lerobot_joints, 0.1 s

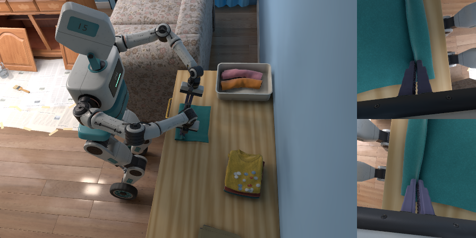R joints 97 26 -116 76 -56 72 -49, 476 -108 28, -27 23 -94, 96 0 -27, 5. L joints 97 20 -118 73 -53 70 -48, 475 72 28, -27 -23 -94, -96 1 28, 5. Torso joints 304. Base. Camera 760 -1084 1493, -17 58 -79, 98 14 -11
{"right_j1.pos": 96.6, "right_j2.pos": 25.5, "right_j3.pos": -116.0, "right_j4.pos": 75.8, "right_j5.pos": -56.3, "right_j6.pos": 71.7, "right_j7.pos": -49.1, "right_grip.pos": 4, "left_j1.pos": 97.5, "left_j2.pos": 19.7, "left_j3.pos": -118.1, "left_j4.pos": 73.1, "left_j5.pos": -52.7, "left_j6.pos": 70.0, "left_j7.pos": -47.8, "left_grip.pos": 4, "t1.pos": 303.7, "forward.pos": 0.0, "left.pos": 0.0, "turn_left.pos": 0.0}

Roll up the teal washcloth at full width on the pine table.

{"right_j1.pos": 99.8, "right_j2.pos": 28.4, "right_j3.pos": -118.6, "right_j4.pos": 84.8, "right_j5.pos": -61.6, "right_j6.pos": 63.6, "right_j7.pos": -44.4, "right_grip.pos": 4, "left_j1.pos": 100.4, "left_j2.pos": 22.0, "left_j3.pos": -120.2, "left_j4.pos": 81.9, "left_j5.pos": -58.3, "left_j6.pos": 62.2, "left_j7.pos": -42.5, "left_grip.pos": 4, "t1.pos": 305.9, "forward.pos": 0.2, "left.pos": 0.0, "turn_left.pos": 0.0}
